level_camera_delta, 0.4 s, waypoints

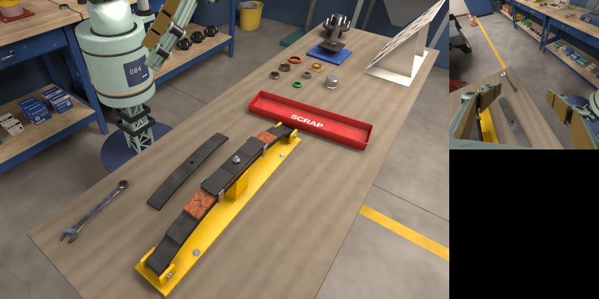R -162 301 621, -59 76 -27, -27 12 95, 128. Camera 645, 1 71 71, 100 -2 0

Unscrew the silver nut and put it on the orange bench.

R538525471503541485488
